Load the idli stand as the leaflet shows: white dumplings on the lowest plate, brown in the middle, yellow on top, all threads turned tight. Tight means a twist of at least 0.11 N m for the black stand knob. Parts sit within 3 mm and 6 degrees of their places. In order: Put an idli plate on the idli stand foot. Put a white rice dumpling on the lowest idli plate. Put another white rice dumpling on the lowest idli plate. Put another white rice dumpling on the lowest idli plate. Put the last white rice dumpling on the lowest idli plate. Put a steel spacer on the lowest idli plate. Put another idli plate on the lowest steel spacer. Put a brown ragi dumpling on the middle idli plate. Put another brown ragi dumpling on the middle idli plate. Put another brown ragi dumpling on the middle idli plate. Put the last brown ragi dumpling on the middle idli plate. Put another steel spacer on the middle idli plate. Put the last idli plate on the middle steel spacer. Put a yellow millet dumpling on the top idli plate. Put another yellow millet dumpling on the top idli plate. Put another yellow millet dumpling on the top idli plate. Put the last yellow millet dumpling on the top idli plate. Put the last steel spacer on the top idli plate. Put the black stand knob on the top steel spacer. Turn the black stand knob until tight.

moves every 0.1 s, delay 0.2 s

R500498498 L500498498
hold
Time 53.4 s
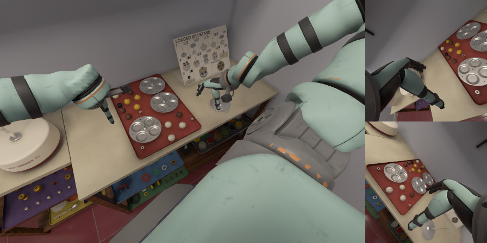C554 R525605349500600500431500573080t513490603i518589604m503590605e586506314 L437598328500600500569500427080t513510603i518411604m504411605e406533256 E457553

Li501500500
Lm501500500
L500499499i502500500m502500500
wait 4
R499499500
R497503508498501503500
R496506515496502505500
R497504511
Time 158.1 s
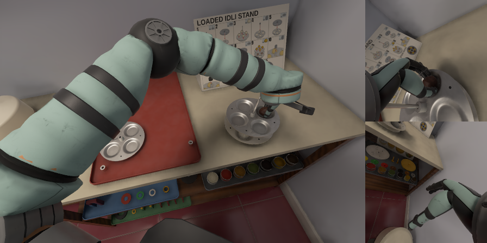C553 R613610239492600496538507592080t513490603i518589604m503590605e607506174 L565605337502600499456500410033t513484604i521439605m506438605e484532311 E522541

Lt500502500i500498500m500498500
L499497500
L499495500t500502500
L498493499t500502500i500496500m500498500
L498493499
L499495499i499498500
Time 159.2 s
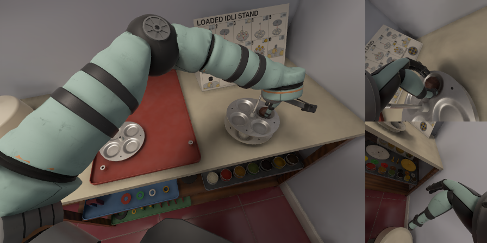C553 R613610239492600496538507592080t513490603i518589604m503590605e607506174 L565603337502600499456500410041t512488604i520433605m506434605e484531311 E522541

L482470495500492500500
L466472492500486500500i500498500
L453482491500481501500m500499500
L446493492499477501500
L443500493499475501500
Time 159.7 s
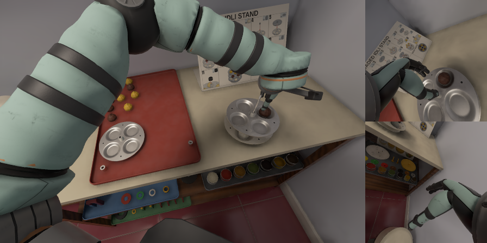C553 R613610239492600496538507592080t513490603i518589604m503590605e607506174 L552591335503600500474501403046t512490604i520431605m505431605e475517311 E522541

L443504495500475501500
L443508497500475501500
L442510500499475502500
L442511503499475502500
L442512506499475501500
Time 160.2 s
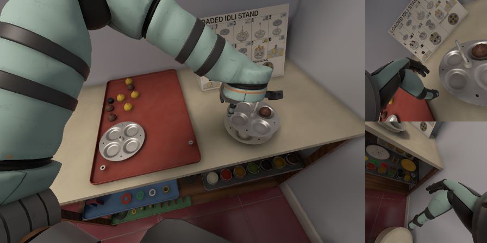C553 R614610239492600496538507592080t513490603i518589604m503590605e607506174 L522594333503600501520500402046t512490604i520431605m505431605e461510313 E522541

L441513509499475501500
L440513512500475502500
L440513515500475502500
L440514516500475501500
L440513517500475501500
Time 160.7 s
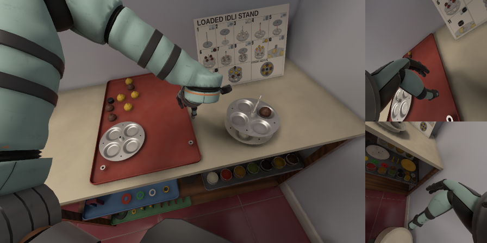C553 R614610239492600496538507592080t513490603i518589604m503590605e608506174 L490601339502600501562500422046t512490604i520431605m505431605e445512316 E522541

L440512517500475501500
L440510516500476501500
L439508516500476501500
L440505514500475501500e464511494
L440503511500475501500e464516493
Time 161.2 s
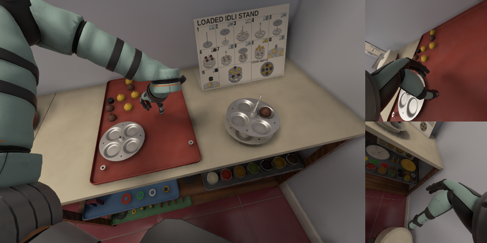C553 R614610239492600496538507592080t513490603i518589604m503590605e608506174 L458607348501600501591500458046t512490604i520431605m505431605e425517315 E522541

L440502509500476500500e466515491
L440502508500476500500e467515489
L442502506500477501500
L446504504500478501500
L458508503500483501500
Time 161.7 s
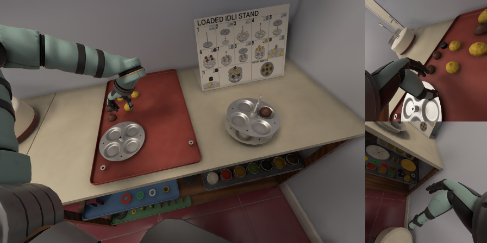C553 R614609239492600496538507592080t513490603i518589604m503590605e608506174 L425610353501600500600499503046t512490604i520431605m505431605e406524309 E522541

L471513501500488501500
L485509500
hold
L500498499501500500500
hold
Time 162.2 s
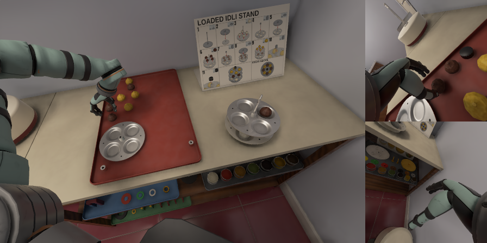C553 R614609239492600496538507592080t513490603i518589604m503590605e608506174 L412614354500600500597500523046t512490604i520431605m505431605e403528308 E522541

L500500499
L501509499
L502518498t500497500i500503500m500503500
L501518498t500491500i500508500m500509500
L500514499t500488500i500512500m500512500
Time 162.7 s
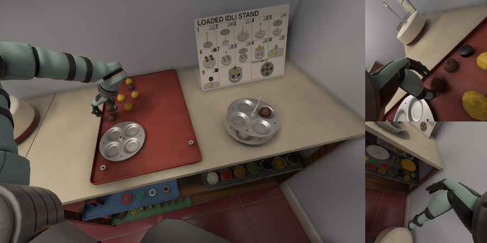C553 R614609239492600496538507592080t513490603i518589604m503590605e608506174 L412619354500600500597500523046t512490604i520432605m505432605e404530309 E522541

L500507499t500489500i500512500m500512500
Lt500499500i500500499m500501499
Lt501495499i499500499m500501498
L500500499t501493498m500501498
Lt501492499i500503500m500504499
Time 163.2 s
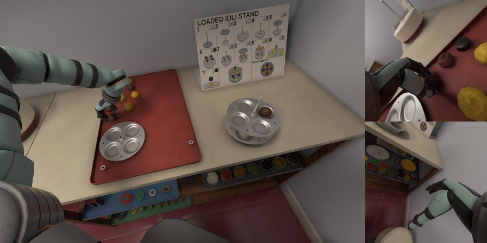C553 R614610239492600496538507592080t513490603i518589604m503590605e608506174 L412623354500600500597500523033t513485605i520439605m505439605e405532310 E522541

Lt500493499i500504500m500505499
L499499499
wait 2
L500488499
L502478499
L514473499500505500500
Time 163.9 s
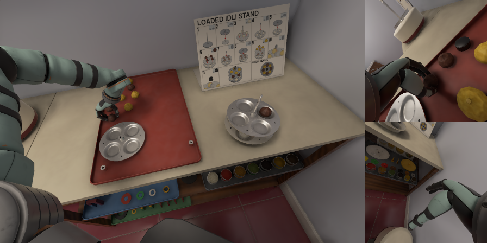C553 R614609239492600496538507592080t513490603i518589604m503590605e608506174 L412622354500600500597500523030t513483604i520440605m505440605e404531310 E522541

L530474498500510500500
L545481496500515500500
L556488495499519500500
L560492493499520500500
L560492492500520500500
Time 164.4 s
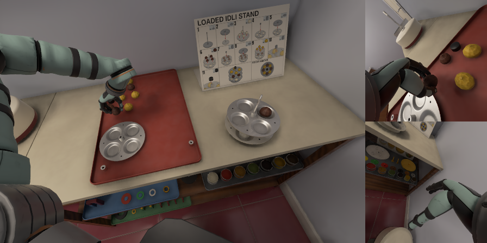C553 R614609239492600496538507592080t513490603i518589604m503590605e608506174 L428611353500600501600500505030t513482604i520440605m505440605e410525311 E522541

L559491490500521499500
L558489489500522499500
L558487488500522499500
L558486486500522500500
L557485486500522500500
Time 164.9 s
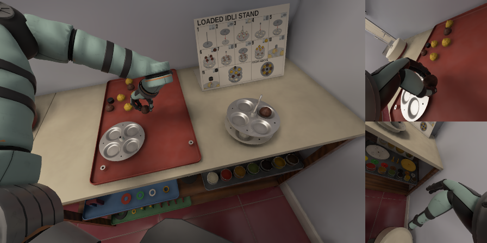C553 R614609239492600496538507592080t513490603i518589604m503590605e608506174 L461606348500600500594500465029t513482604i520440605m505440605e428521317 E522541

L556484486499522499500
L557484486499523499500t500493499i500503499m500504500
L556484486500523499500
L556485486500523499500
L556486487500524499500
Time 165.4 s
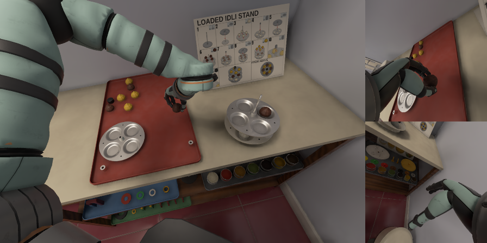C553 R614610239492600496538507592080t513490603i518589604m503590605e608506174 L493599341499600500570500428029t513482604i520441605m505440605e449516317 E522541

L556488487500524499500
L556490488500523499500
L554494489500523499500
L549500490500522499500
L537510493500517499500
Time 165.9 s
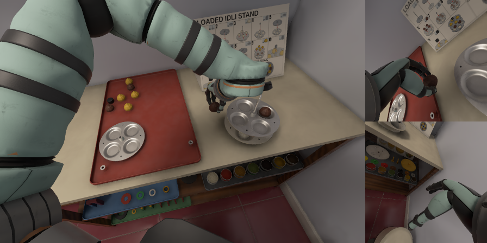C553 R614610239492600496538507592080t513490603i518589604m503590605e607506174 L525593334499600500532500405028t512482604i520441605m506440606e468515313 E522541

L523517496500511498500
L510512498
L501503500
hold
hold
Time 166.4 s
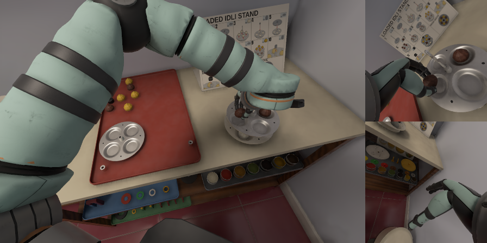C553 R613610239492600496538507592080t513490603i518589604m503590605e607506174 L540598331500600500510500400028t512482604i520441605m506440606e475520312 E522541

L498507499
L499514499
L499514500
L499510500t501495499m500503499
L498505499t500498500i500501500m500501500
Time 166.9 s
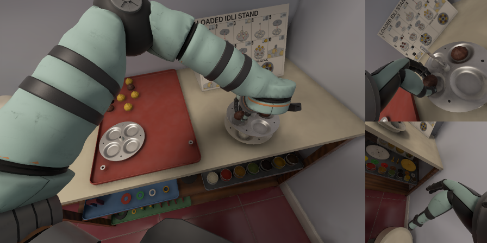C553 R613610239492600496538507592080t513490603i518589604m503590605e607506174 L540603331500600500510500401028t512482604i520441605m506440606e476523313 E522541

L498500499t500501500i500499500m500499500
Lt500501500i500498500m500498500
Lt500502500i500498500m500498500
Li500498500m500498500
hold
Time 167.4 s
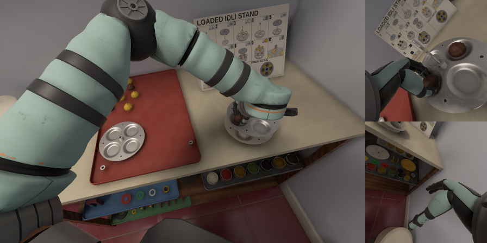C553 R613610239492600496538507592080t513490603i518589604m503590605e607506174 L540605331500600500510500401032t512483604i520439605m506439606e477524313 E522541

hold
Lt500502500i500498500m500498500
L499497500
L499495500t500502500
L499493499t500502500i500498500m500497499
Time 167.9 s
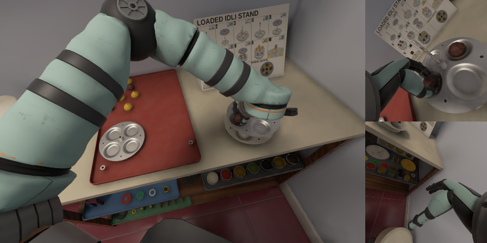C553 R613610239492600496538507592080t513490603i518589604m503590605e607506174 L540605331500600500510500401036t512485605i520437605m506436606e477524313 E522541

L499493499i500498500
L498495499i500498500
hold
hold
hold
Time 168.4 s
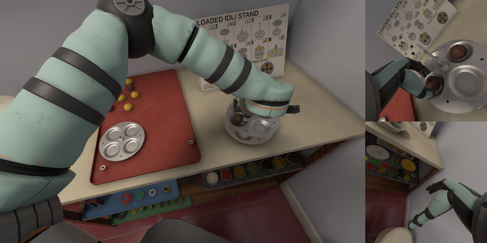C553 R613610239492600496538507592080t513490603i518589604m503590605e607506174 L540603331500600500510500401041t512487605i520434605m506433605e476523313 E522541

hold
hold
L499499499
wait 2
L498486500
L495476502500499500500t500503500i500497500m500498500
L480479511500495500500
L463487522500491499500
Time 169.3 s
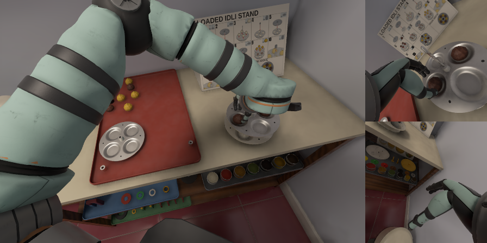C553 R613610239492600496538507592080t513490603i518589604m503590605e607506174 L539598331500600500511500401042t512488605i520433605m506432605e475519312 E522541

L452496529500488499500
L447503532501487499500e463502511
L447506533501487500500e463506510
L448506533500486500500
L448506533500486499500
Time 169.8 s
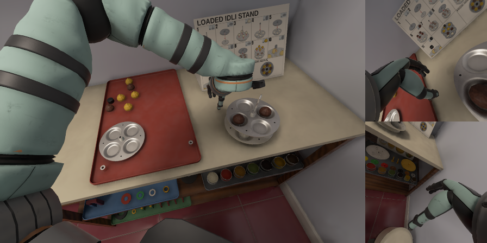C553 R614609239492600496538507592080t513490603i518589604m503590605e607506174 L515597347502600501532500405046t512490605i520431605m506431605e455517317 E522541

L448506534501486499500
L448506534501486500500
L448506534501485500500
L448506534502486499500
L449505533502486499500
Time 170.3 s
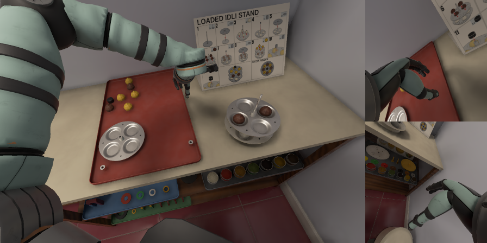C553 R614609238492600496538507592080t513490603i518589604m503590605e607506174 L486601366504600502557500418046t512490605i520431605m506431605e437521319 E522541

L448504533501486500500
L447503532501487500500
L447503531502487500500
L447503530502487499500
L446503529502487499500
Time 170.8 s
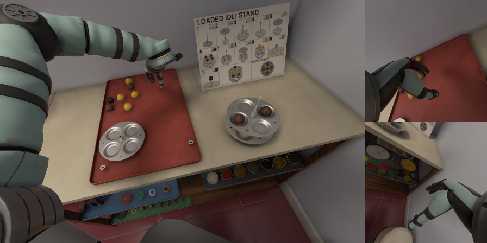C553 R614609238492600496538507592080t513490603i518589604m503590605e607506173 L458604384504600505576500435046t512490605i520431605m506431605e426527318 E522541

L446504528502488500500
L448507527502489500500
L451510525502490500500
L463516518502492500500
L477520510501495500500
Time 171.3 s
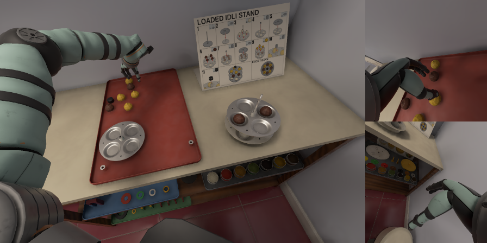C553 R614609238492600496538507592080t513490603i518589604m503590605e607506173 L428608400504600507589500454046t512490605i520431605m506431605e423537320 E522541

L490513504
hold
L501499499
hold
hold
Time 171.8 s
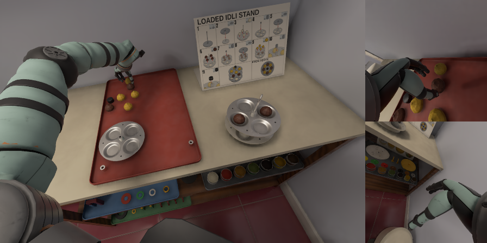C553 R614609238492600496538507592080t513490603i518589604m503590605e607505173 L422614403503600508591500458046t512490605i520431605m506431605e425543321 E522541

hold
hold
L501498499
hold
L501498498
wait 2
